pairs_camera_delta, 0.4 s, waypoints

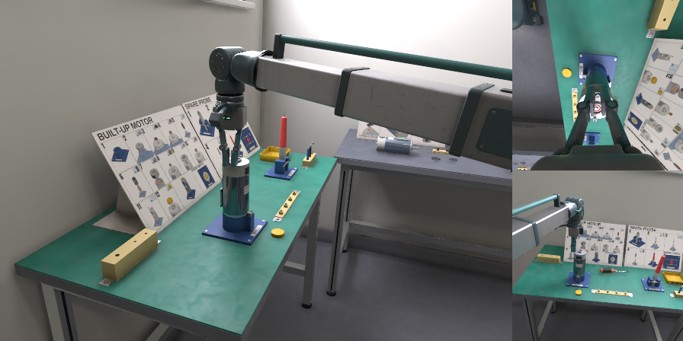R -63 -26 891, -2 94 35, -98 -10 20, 8. Base. Camera 500, 2 -94 -35

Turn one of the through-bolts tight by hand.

position x=-7 y=-2 z=+4 rotation rx=-1.3 ry=+46.8 rz=+17.9 grip=+4 | base forward=+0 left=+0 turn_left=+0.0
